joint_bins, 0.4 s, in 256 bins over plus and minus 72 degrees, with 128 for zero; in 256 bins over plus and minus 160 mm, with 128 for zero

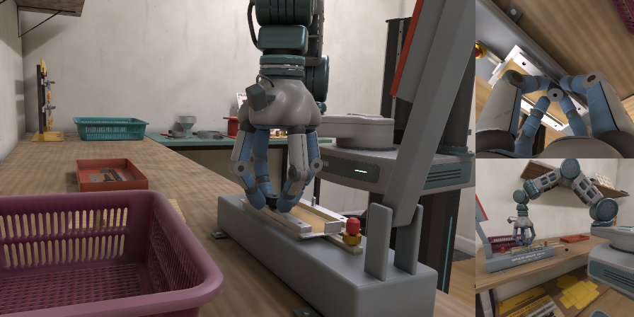R joints 24 -68 36 85 0 59 144, 533 243 98, 0 0 -100, -17 -99 0, 30, tips 0 -25 157, 24 0 158, 0 24 158, -24 0 158. Torso joints 532. Camera 871 663 230, -54 -83 -15, -84 54 3

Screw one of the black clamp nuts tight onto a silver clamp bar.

131 125 129 126 128 129 46 51 128 128 128 127 128 128 128 127 128 129 128 128 128
